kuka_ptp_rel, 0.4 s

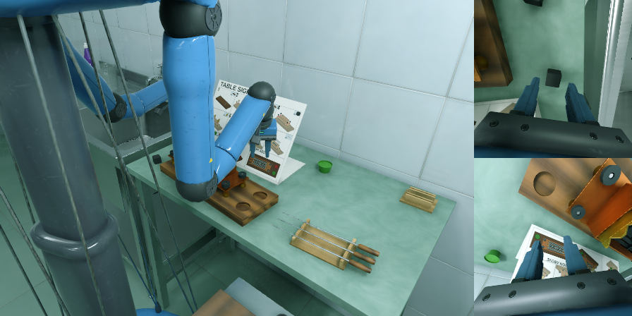R joints 15 -9 128 7 -107 -30, 399 -271 157, 24 6 -97, -31 95 -2, 36. L joints -10 26 68 0 -94 -29, 583 125 65, 0 0 -100, 64 77 0, 45. Torso joints 830. Base. Camera -523 -521 704, 81 29 -51, 33 -94 0

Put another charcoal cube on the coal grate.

R: PTP_REL {A1 -0.10, A2 1.05, A3 -2.14, A4 -0.43, A5 -1.40, A6 0.29}
